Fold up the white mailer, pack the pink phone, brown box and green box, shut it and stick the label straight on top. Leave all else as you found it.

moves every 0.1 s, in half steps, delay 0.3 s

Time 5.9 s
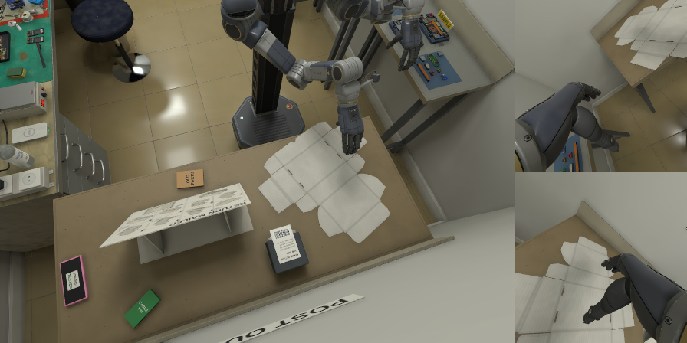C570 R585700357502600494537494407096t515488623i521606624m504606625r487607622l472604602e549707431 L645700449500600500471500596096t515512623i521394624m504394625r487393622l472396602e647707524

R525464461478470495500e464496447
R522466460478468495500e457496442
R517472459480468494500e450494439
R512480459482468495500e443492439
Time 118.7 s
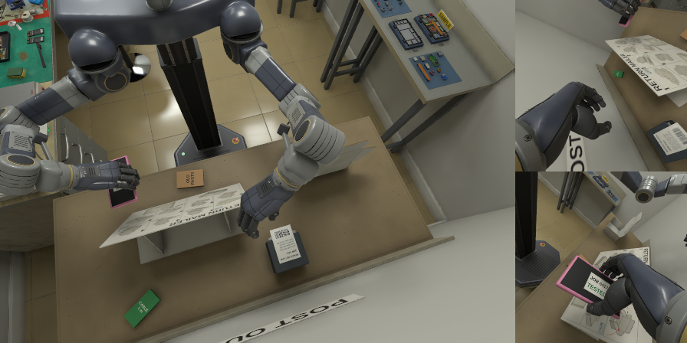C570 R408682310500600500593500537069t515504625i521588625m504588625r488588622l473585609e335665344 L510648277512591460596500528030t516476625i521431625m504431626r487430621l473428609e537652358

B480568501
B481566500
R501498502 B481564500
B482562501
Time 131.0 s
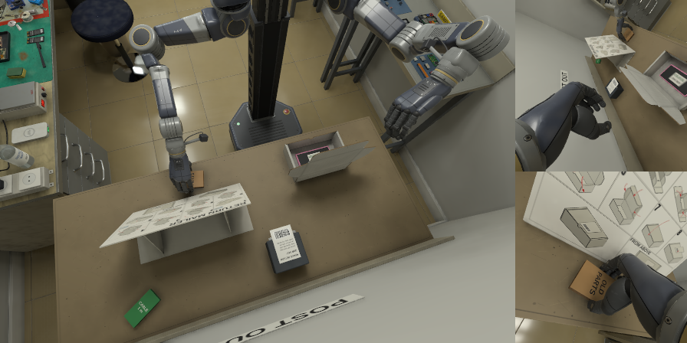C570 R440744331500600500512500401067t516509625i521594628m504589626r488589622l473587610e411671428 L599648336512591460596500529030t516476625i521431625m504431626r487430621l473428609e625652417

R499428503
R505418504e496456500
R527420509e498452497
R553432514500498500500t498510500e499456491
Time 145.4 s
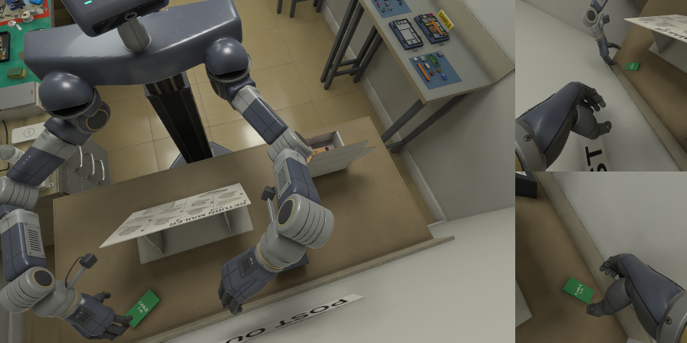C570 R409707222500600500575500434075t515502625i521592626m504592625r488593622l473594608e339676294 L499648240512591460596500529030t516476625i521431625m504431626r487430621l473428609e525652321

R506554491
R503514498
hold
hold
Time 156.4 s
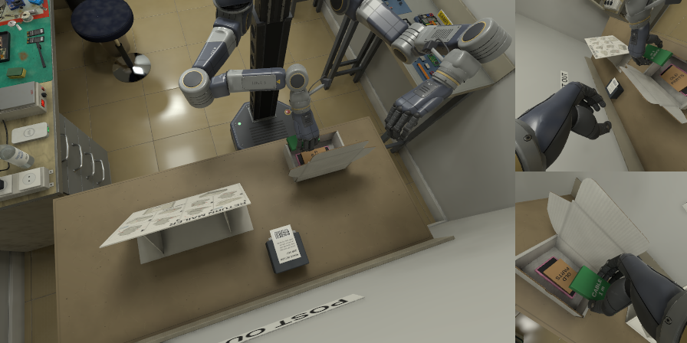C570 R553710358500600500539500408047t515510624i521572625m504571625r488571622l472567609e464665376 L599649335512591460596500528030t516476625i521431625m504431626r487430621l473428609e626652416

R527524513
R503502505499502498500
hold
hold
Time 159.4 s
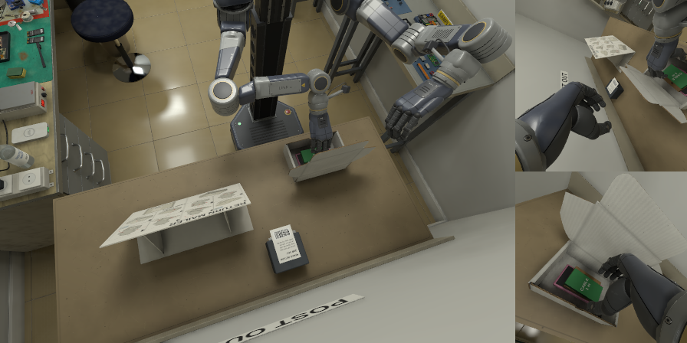C570 R563716364500600499529499404061t516508624i521583626m504584626r488584622l472586609e478669374 L599648335512591460596500528030t516476625i521431625m504431626r487430621l473428609e626652416

R500502500t500501500
hold
hold
R493498493507480512500t500492500i500509500m500509500r500509500l501505499 L504500533480514498500t499508500i500492500m500492500r500492500l500492500
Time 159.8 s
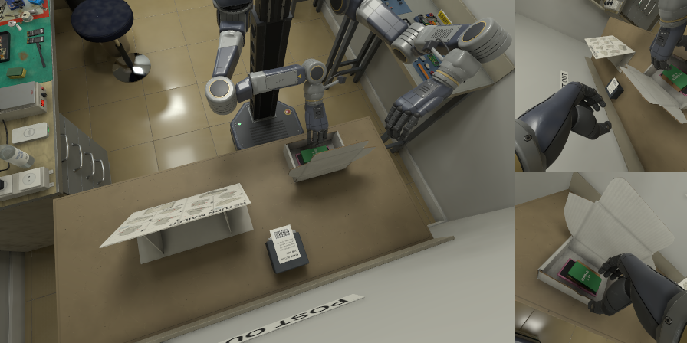C570 R560714369500600499529500404060t515509624i521583626m504584626r488584622l472586609e477667374 L599648335512591460596500528030t516476625i521431625m504431626r487430621l473428609e626652416

R488496481514458522500t500490500i500511500m500510500r500511500l501507498 L509502563458528498500t499516500i500484500m500484500r500483500l500484500
R488496477516450521500 L514506574451532498500t500523500i500477500m500479500r501482501l500482499
R486496478514448519500l500503499 L515510573453532497500m500483500r500483500l500487498
R482496478511446514500e474494504 L513526570453532497500
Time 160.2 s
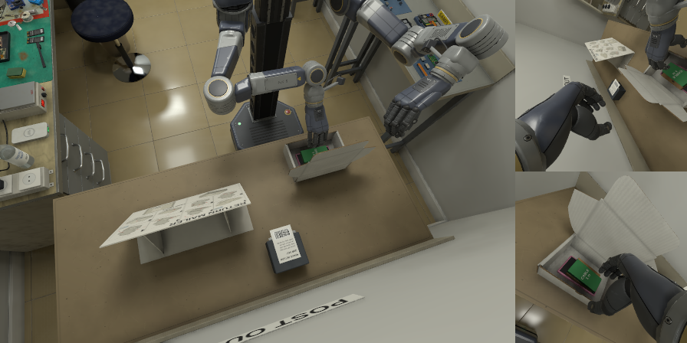C570 R559714367494600503539505408069t515505625i521589626m504589626r488589622l473590609e476667374 L600648339509586450598502521039t515480625i521426625m504426626r487425621l472423609e628655417

R482496478510444508500e473496505 L510546565456532497500l500496499
R479498478508442505500l499502500e471502506 L506576551466524498500r500499500
R479496478506442501500m500501500 L504600533477516498500
R480496480502442496500 L501612516490508499500
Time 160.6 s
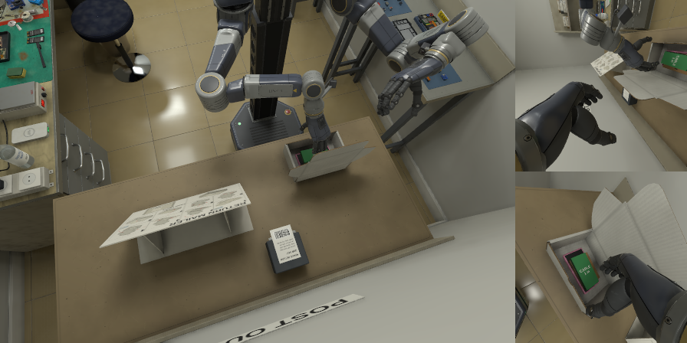C570 R555713362478597507573522435080t515499624i521594626m504594626r488595622l473594607e469664375 L602653355494559419600502493079t515500625i521406625m504406626r487405622l472406607e638684432

R478496481500442493500 L499614506e468578554
R476496480495444489500 L498614501e466568552
R476496480490444485500 L498614504500502500500
R477498482487446482500 L499614503
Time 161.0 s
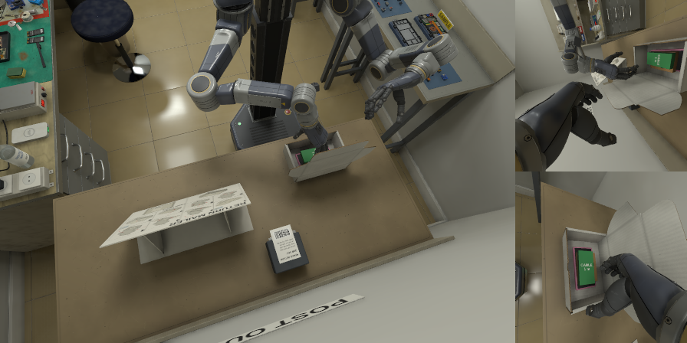C570 R552713357477597501592522468080t515499624i521594626m504594626r488595622l472594607e464666376 L603673358488550414599500486080t515501625i521406625m504406626r487405622l473406607e634702441

R477496482483450480500 L498610501
R474498481478452476500 L499592503
R474498481474454474500e463542531 L499568503
R475498483470458474500 L499536503
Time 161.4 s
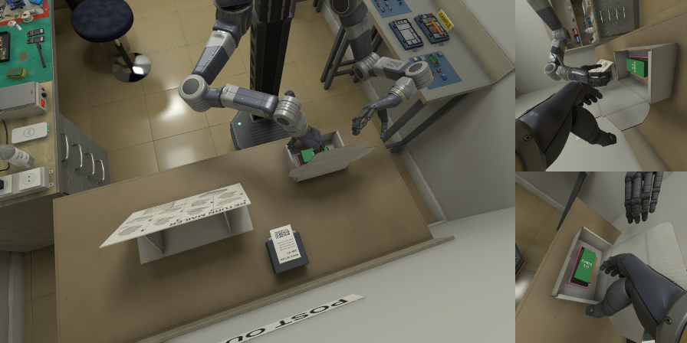C570 R547712352491599487599510507080t515499624i521594626m504594626r488595622l472594607e456673380 L603699358487550414599500486080t515501625i521406625m504406626r487405622l473406607e625716452

R475498483467462474500
R475500483464466473500
R475502483459470472500
R476502484455474474500 L498498501
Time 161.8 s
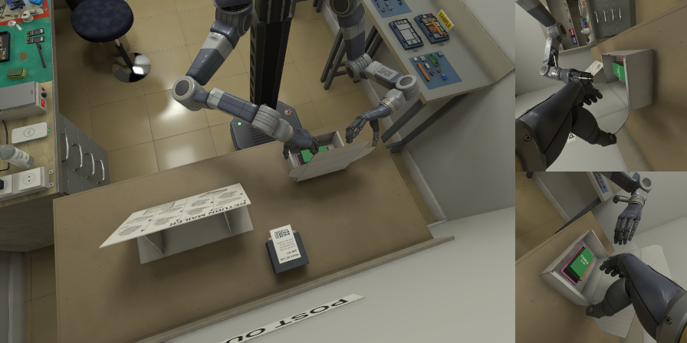C570 R542712346522591466591494542080t515499624i521594626m504594626r488595622l472594607e447686389 L603711359487550414599500486080t515501625i521406625m504406626r487405622l473406607e618723458

R476502484453478475500e488554552
R478502483451482474500e494554554
R480504484453486478500
R489502490468492487500
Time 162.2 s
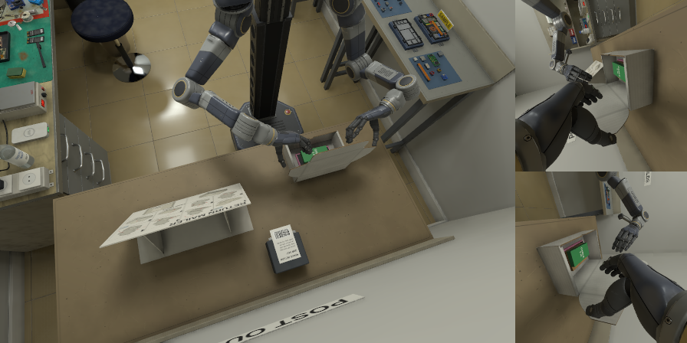C570 R539711342545573448580493559080t515499624i521594626m504594626r488595622l472594607e443696397 L603711359487550414599500486080t515501625i521406625m504406626r487405622l473406607e619723458

hold
hold
hold
hold
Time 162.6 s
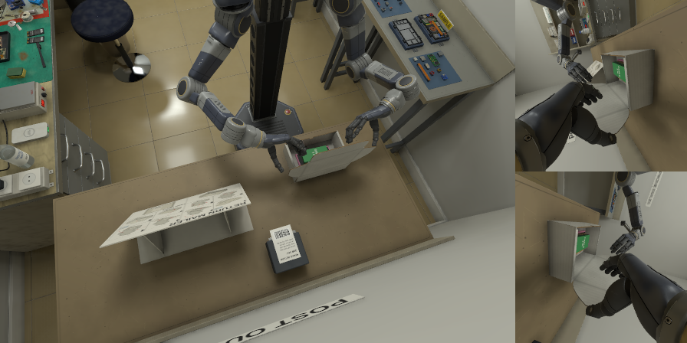C570 R536711338558550436574500567080t515499624i521594626m504594626r488595622l472594607e443707408 L603711359487550414599500486080t515501625i521406625m504406626r487405622l473406607e618722458

hold
hold
L500498500
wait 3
R507502481 L504502483
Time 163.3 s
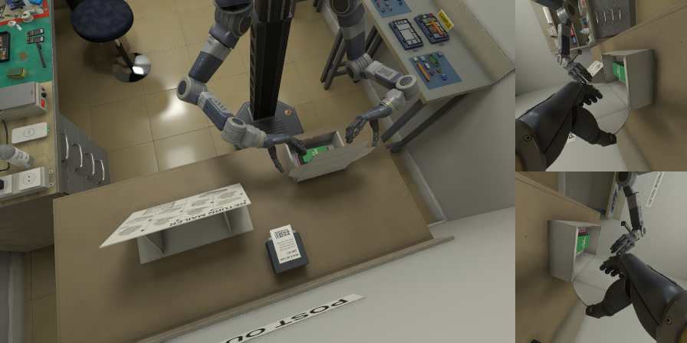C570 R536711338558550436574500567080t515499624i521594626m504594626r488595622l472594607e443707408 L603711358487550414599500486080t515501625i521406625m504406626r487405622l473406607e619722458

R514504463 L508506464500498500500
R518506461 L505506459
R520504471 L500504467
R520500487 L491500478
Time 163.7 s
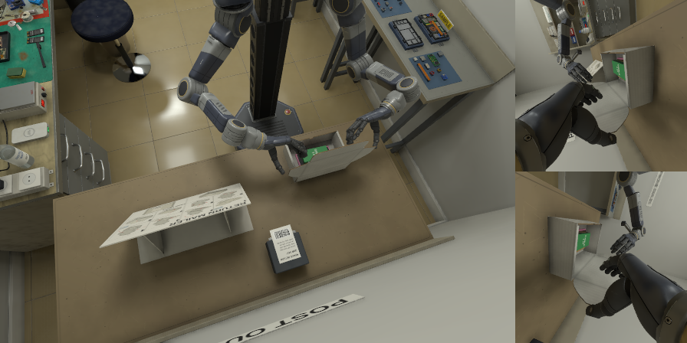C570 R537711335558550436574500567080t515499624i521594626m504594626r488595622l472594607e444706406 L603711356487550414599500486080t515501625i521406625m504406626r487405622l473406607e619722457

R521498499500502500500 L483496487497498499500
R522498505500504500500e505494492 L479498492499494498500
R524498508500508500500 L477500493500492500500
R517500513500518500500 L479500501500482500500
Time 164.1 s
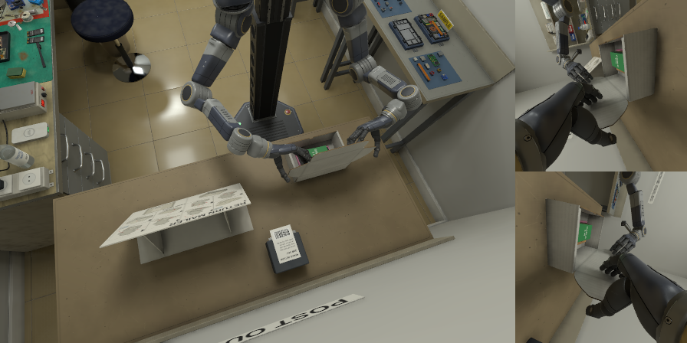C570 R541712330558550436574500567080t515499624i521594626m504594626r488595622l472594607e448704401 L603712348488550414599500486080t515501625i521406625m504406626r487405622l473406607e620719452

R512500519500528500500 L480498510500472500500
R510498524500534500500 L478498514500468500500t500494501i500502500r500505500l500503501
R512498523499532498500t500506501 L480498513500468500500t500488502i499505501m500502500
R510498515499520498500r499497500l500499500e494502506 L485498510498480501500t500482502i499507501m500503500
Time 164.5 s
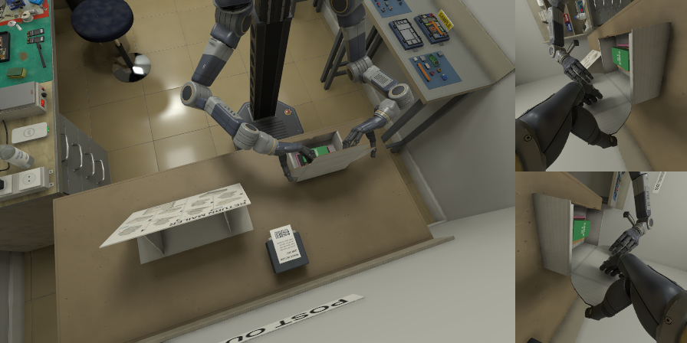C570 R545713331551551430581500559085t515495624i521594626m504594626r488595622l472594607e448704401 L599712347498550414600500498084t515505624i521406625m504406626r487405622l473406607e618721453

Rt500510502i500498500m500499500r500495500l500498501
R505500504t500506501i500500499m500500499r500501500l500503499 Lt499498500i500495499m500498499r500496500l499493497
Rt500506501 Lr500495500
Rt500507501i500501500r500503500 Lt500502499
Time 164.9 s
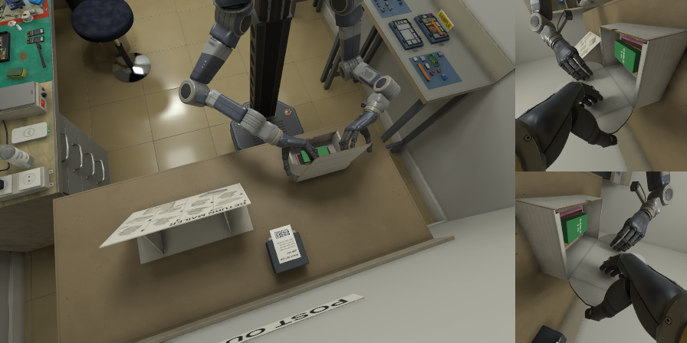C570 R545712333537550421590500543085t515495624i521594626m504594626r487593622l473592608e446707405 L597712350514550414599500516076t515500625i521412626m504408626r487410622l473411609e611726458

L497500502500500500500t501499500
Rt500506501i500496500m500497500r500498500l500498501 Li500503500m500503500r500502500l499504501
R505500516t500503501i500488500m500488501r500489500l500490503 L489498509i500512500m500512500r500511500l499512501
R508500528i500488500m500487501r500488500l500489502 L481500519i500513500m500512500r500511500l499511500
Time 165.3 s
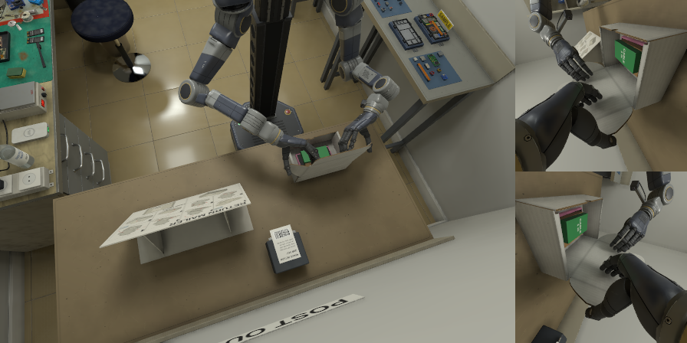C570 R546712333537550421591500542083t515496624i521594625m504594625r488595622l472596607e446706405 L597712349514550414599500516083t514503624i521406625m504405625r487405622l473408608e611726458

R509498532500498500500i500487500m500488500r500488500l500489501 L476500522i500512500m500512500r500511500l500508499e496506512
R509500532500496500500t500503501i500488500m500488500r500488500l500489500 L476498522500504500500i500512500m500512500r500512500l500507499e497504511
R508500528500494500500t500505501i500501500m500501500r500494500l500495500 L478500518500506500500i500510500m500511500r500512500l500505500
R510500524500494500500t500510502i500502500m500503500 L479500516500506500500t500488502i500501500m500498500r500503500l500499500
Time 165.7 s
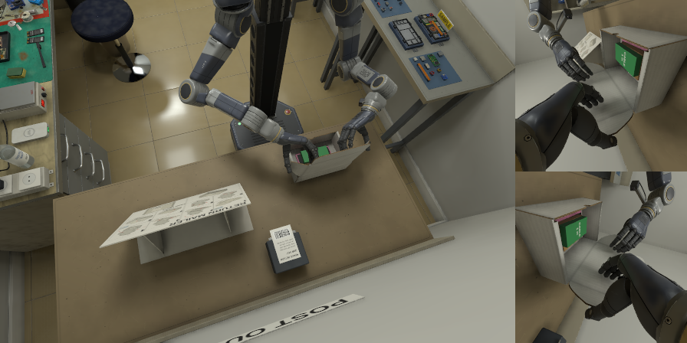C570 R546712336537550422590500543073t515494624i521582625m504583626r488584622l473585609e445707406 L594712351514550414599500516072t515504624i521418625m504417625r487416622l473421609e610727459

R512500523500494500500t500514501i500501499m500503499 L479498511500506500500t500475501i500503499m500497500
R514498519501494502500t500515501i500496499m500498499 L476498508500508500500t502461497i500510497m501502498
R513498513501492502500t501513500i500495499m500497499r500499500 L483498506500510500500t502462494i500514496m501507498
R505494508500490500500t501511500i500495500m500495500r500496500l500497500 L490496504500510500500t502470492i500513497m500508498r500501500
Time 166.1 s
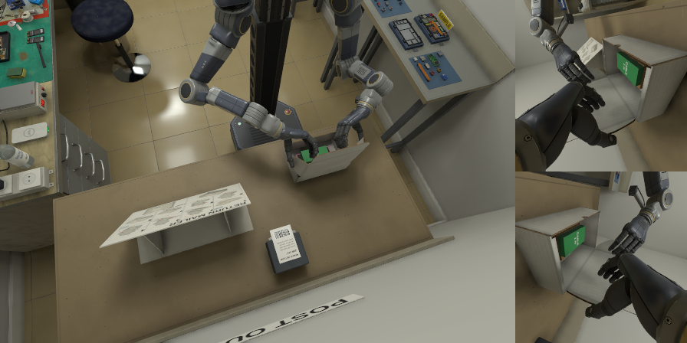C570 R548712342540550423589500546065t515499625i521578625m504580625r488576622l473578609e445708408 L590712355511550414599500513059t515499625i521427625m504424625r487426622l473424609e609728462

R503494508500490500500t500510499i500495500m500495500r500495500l500495500 L496494505500510500500t502475490i500518496m500516498r500510500l500509500
R502494506500490500500t500510499i500495500m500495500r500494500l500494500 L496492505500510500500t497516504i500489504m500500503r500505500l500505500
R505494504500488500500t499511499i500494500m500494500r500494500l500493500 L497494502500510500500t496525506i500484504m500495502l500502500
R509496504500486500500t499511499i500493500m500493500r500493500l500493500 L494498499500512500500t497522505m500492502
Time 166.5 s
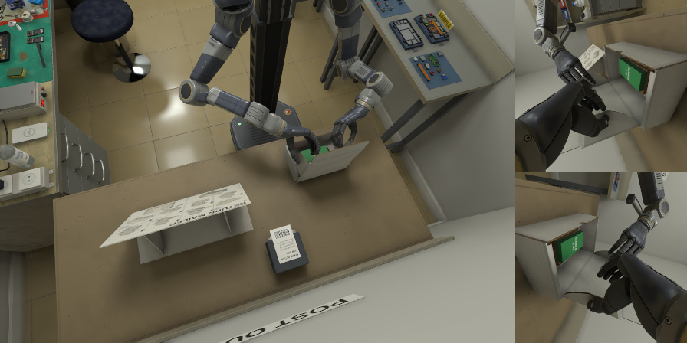C570 R550712344544550426586500552049t516510625i521572624m504575625r488574622l473576609e445708406 L587712355505550413600500506008t518460620i521442621m504431623r487425622l473423609e609727461

R511498503500488500500t499511498i500493499m500493499r500493500l500493500 L492500495500512500500t499511501i500496500
R510498501499492498500t499511498i500493499m500493499r500493500l500493500 L493500493500510500500
R512498500499492498500t498504500i500506501m500503501r500499500l500499500 L493498493500508500500t499500500
R512498500500494500500i500509502m500506502r500507500l500508500 L493498493500506500500t500497500
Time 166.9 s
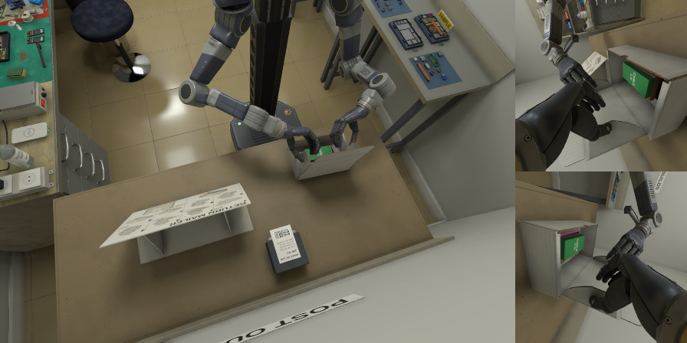C570 R552711345551550430581500559032t517518624i521564624m504568625r488566622l472568609e446706405 L585711355498550413600500497036t515481625i521430625m504430625r487429622l473427609e611726459

R507498500t497502501m500506501r500507500 Lt500494500
R504498502500498500500r500507500l500506500 Lt500493500
Rt497505500 Lt500493499
Rt498506499l500501500 Lt500493499
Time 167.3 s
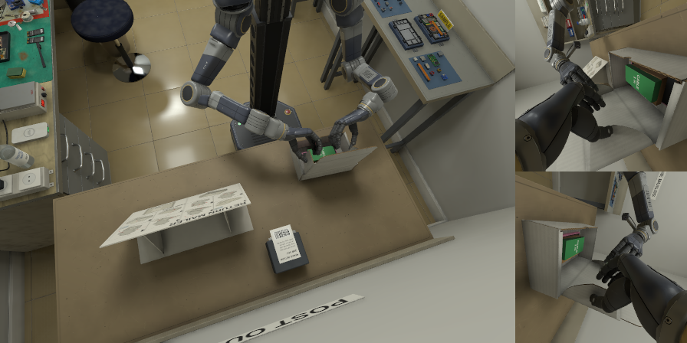C570 R554711344554550433578500563033t516520625i521569625m504569625r488566622l472569609e448706403 L584711353493550414600500492039t515484625i521430625m504429625r487429622l473427609e613724456

Rt498506499 Lt499494499
Rt498506499 Lt499495499
Lt500498500
R494498506t499499499i500505500m500505500r500504500l500505500 L503498508t500507500i500494500m500494500r500494500l500494500
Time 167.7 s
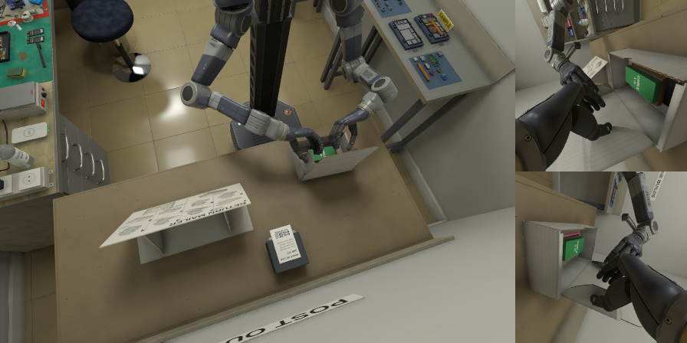C570 R554711344555550433577500563033t515522625i521570626m504570625r488571622l472573609e448706402 L584711353493550414600500492032t515476624i521430625m504429625r487429622l473427609e613724456

R478498521t500487499i500514500m500513500r500512500l500513500e481502519 L506498529t500516501i500486501m500486500r500488500l500489500
R460498537t500484499m500513500r500513500l501511500e469508536 L512498554t500515500r500488500
R442494551t501486500e461514555 L521494574
R434488560t501494500l500503500e460516568 L522488588l500496500
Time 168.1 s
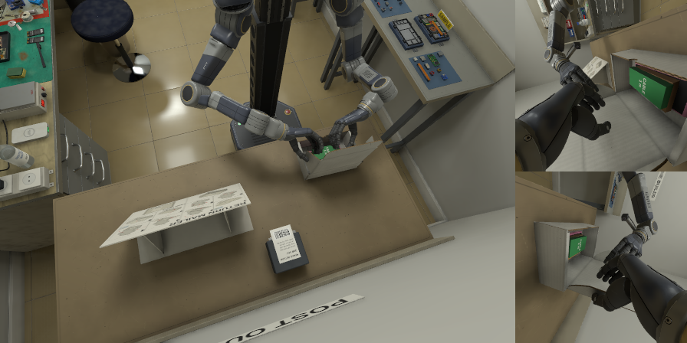C570 R553711345555550433577500563035t513523624i521573626m504574625r488574622l472576610e448706403 L584711354493550414600500492037t515478624i521426625m504426625r487426622l473423609e613725456

R434482575t501499501e462516578 L513482600
R445482575i500501500e469512574 L505482594
R469488545 L501488554
L501496516
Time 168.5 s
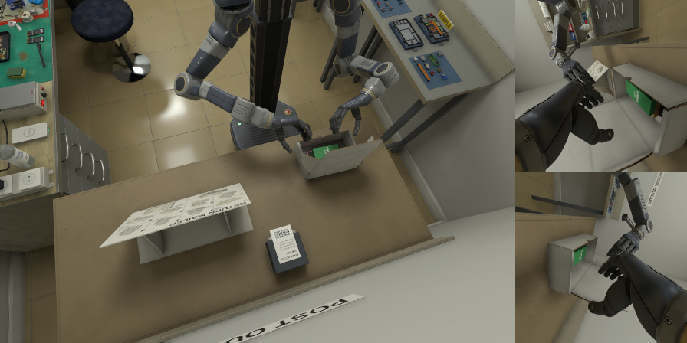C570 R539708359555550433577500563061t514508624i521584626m504584625r487585622l473587610e437710419 L588708374493549413600500492060t515491624i521416626m504415625r487416622l473414609e606730469

R502502499
hold
hold
hold
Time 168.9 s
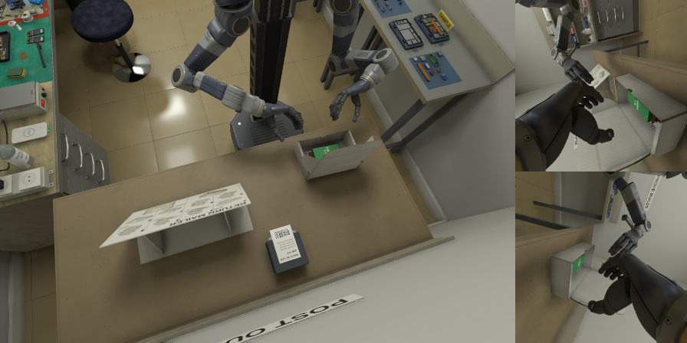C570 R535707364555550433577500563061t515509625i521584626m504585625r487585622l472587610e435710425 L588707381493550414600500492060t515491624i521416626m504415625r487416622l473413609e603731472

R499496506 L499498506
L499498506
hold
R499500503
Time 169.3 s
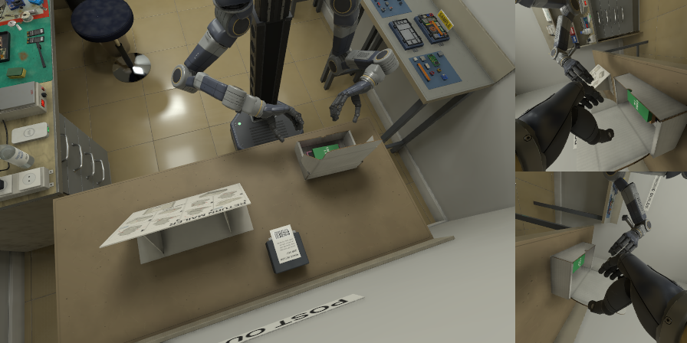C570 R535707364555550433577500563061t515509625i521584626m504585625r487585622l472587610e435710425 L588707381493550414600500492060t515491624i521416626m504415625r487416622l473413609e603731472

hold
R499498503 L501500502t500497500m500502500r500502500l500501500
R501464502 L517510497514498510500t500495500i500504500m500505500r500504500l500505500
R500416500 L539526490533494526500
R503388501500502500500e480432427 L550536485545492533500
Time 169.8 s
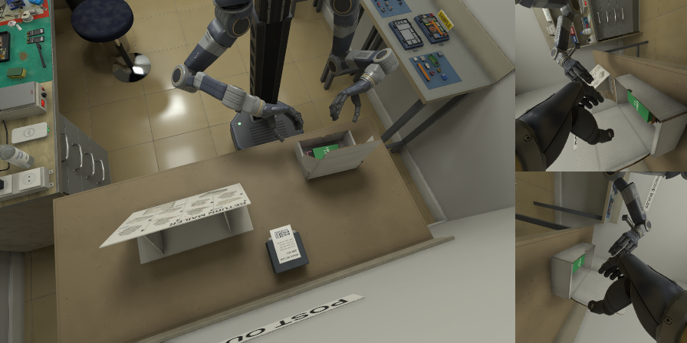C570 R535707365555550433577500563061t515509625i521584626m504585625r487585622l472587610e435710425 L588707381493550414600500492060t515491624i521416626m504415625r487416622l473413609e602731472

R509382499503506498500e483422424 L553538483547492534500t501495500
R521396492512520493500e495424428 L554538485546492535500t500499500
R536416482522536486500 L554538485546490535500
R547440477527544483500 L553538486546490532500t500502500
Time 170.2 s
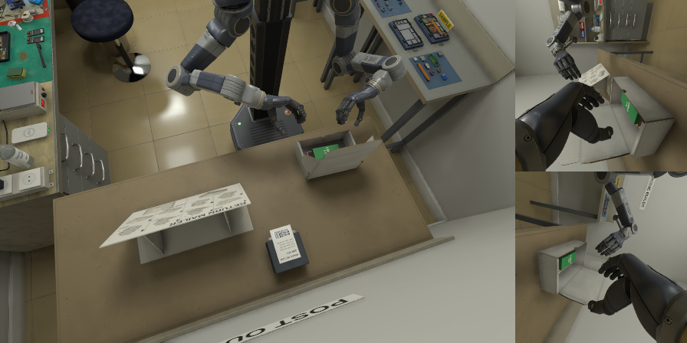C570 R535692364555550433578500563061t515509625i521584626m504585625r488585622l472587610e432702415 L594712379487565425599517497051t515486624i521420626m504420625r487420622l473418609e608729469

R551462475528546480500 L553538486545490533500
R551478475528548480500 L539528490531494523500
R548486475529548479500 L514510496513498509500
R547492473529548479500 L501500502
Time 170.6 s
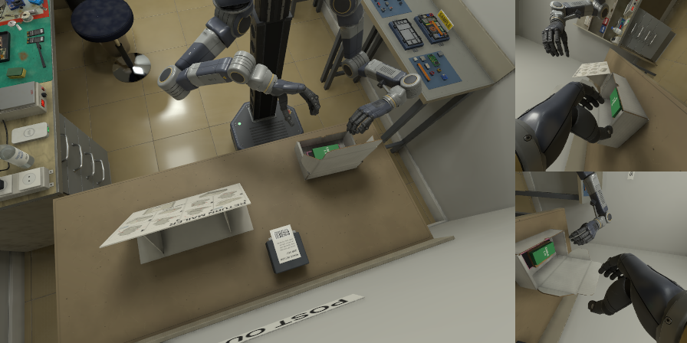C570 R541674360543557430589485543061t515509625i521584626m504585625r487585622l472587610e434686400 L606722376471582451590540514050t515485624i521420626m504420625r487420622l473418609e617724462

R547496473529548482500
R547496473529548482500
R547498470530548481500
R547498470530548481500
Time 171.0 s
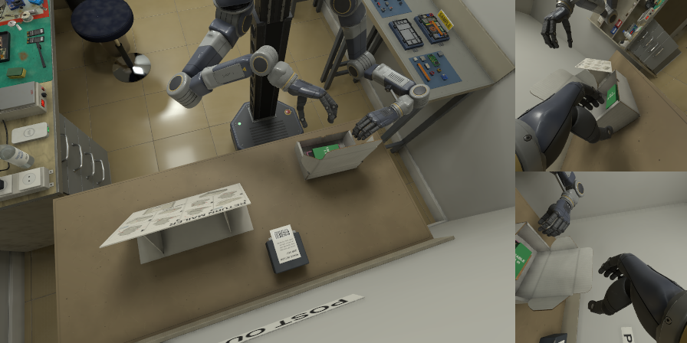C570 R552671354527567431594466504061t515509625i521584626m504585625r487585622l472587610e446681388 L610726375463585462585548523050t515486624i521420626m504420625r487420622l473418609e621722460

R546498471530548484500
R544498472530548484500e592474477
R544498472529548482500e589470484
R545498470529548482500
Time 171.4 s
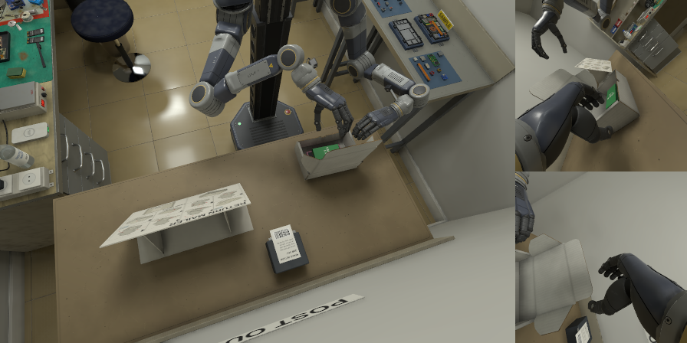C570 R563670347512581443580458458061t515509625i521584626m504585625r487585622l472587610e472678377 L610726375463585462585547523050t515486624i521420626m504420625r487420622l473418609e621722460

R545498470529548482500
R543496471529548482500
R541498472527546483500
R528498480519532488500
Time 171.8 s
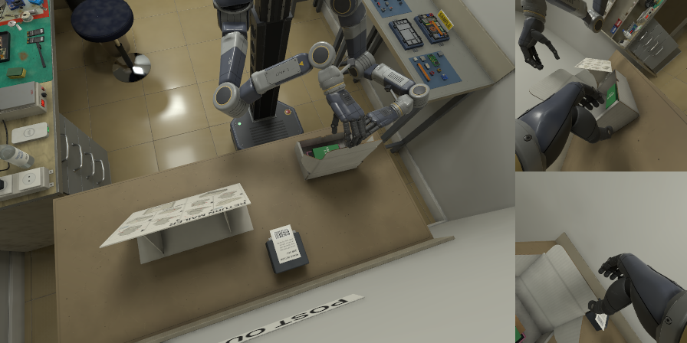C570 R572671342506590458557462427061t515509625i521584626m504585625r487585622l472587610e486674374 L610726375463585462585547523050t515486624i521420626m504420625r487420622l473418609e620722460

R510498494
R497498499501502497500
R494498502499500498500
hold
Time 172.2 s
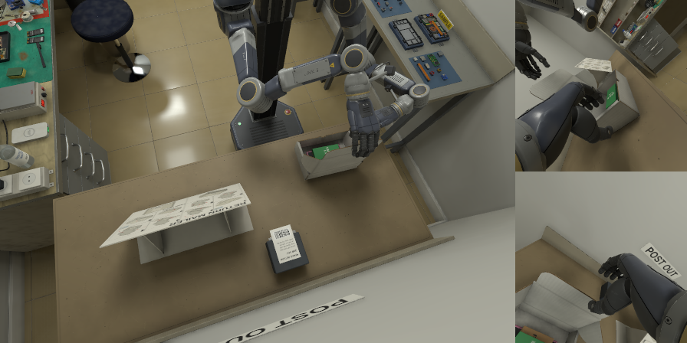C570 R581671336506597475526474407061t515509625i521584626m504585625r488585622l472587610e503668376 L611726375463585462585547523050t515486624i521420626m504420625r487420622l473418609e621722460

hold
R500500500
R499500498 L499500498
R497500499
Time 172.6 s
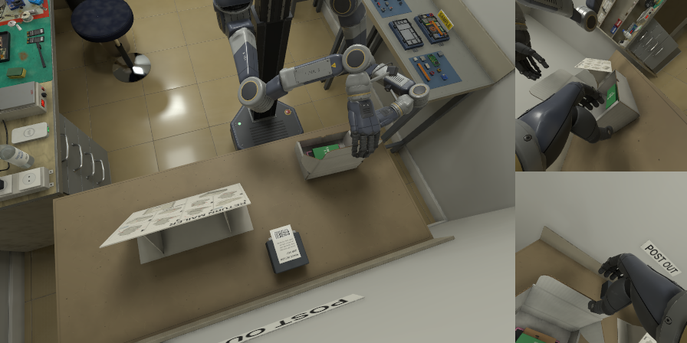C570 R581670336507597475525474407061t515509625i521584626m504585625r488585622l472587610e503668376 L610726375463585462585547523050t515486624i521420626m504420625r487420622l473418609e620722460

L497500499
hold
hold
R497526499 L498514501
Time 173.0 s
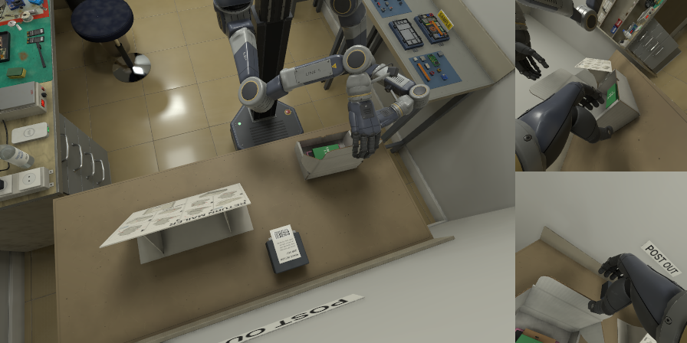C570 R581671335507597475525474407061t515509625i521584626m504585625r488585622l472587610e504669376 L611726375463585462585547523050t515486624i521420626m504420625r487420622l473418609e621722460

R498554497503502501500e489528502 L498528501
R498568494502502499500e486536504 L497526502
R498568494497500499500e484540505 L498516501
R498566497492500498500
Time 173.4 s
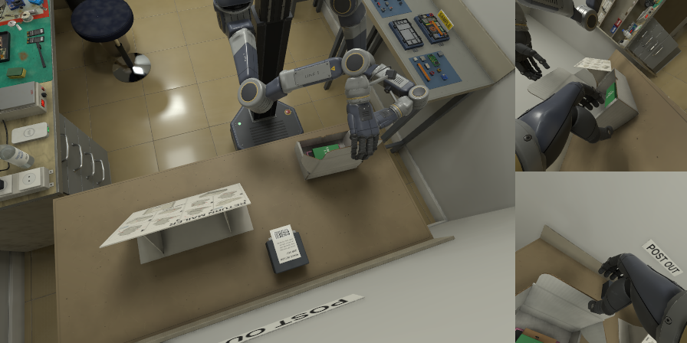C570 R581675335506597475525474407061t515509625i521584626m504585625r488585622l472587610e503670376 L611728375463585462585547523050t515486624i521420626m504420625r487420622l473418609e620722460

R499560498489500497500
R500540496483500496500 L497502502i500502499
R499520491477500493500 Li500503499
R499504491470500490500
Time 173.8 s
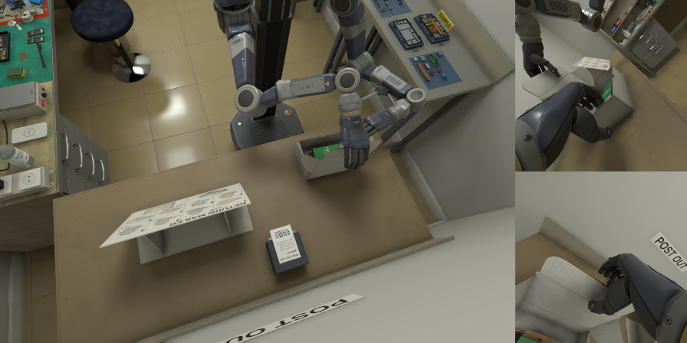C570 R582691334507595471524470408061t515509625i521584626m504585625r488585622l472587610e499681378 L611731375463584461585548523051t515486624i521419626m504420625r487420622l473418609e619723460

R499496491466500491500
R500494493464500492500e479516504 Li501503500
R501494494463500490500t500501499
R498496494463500490500t500502499
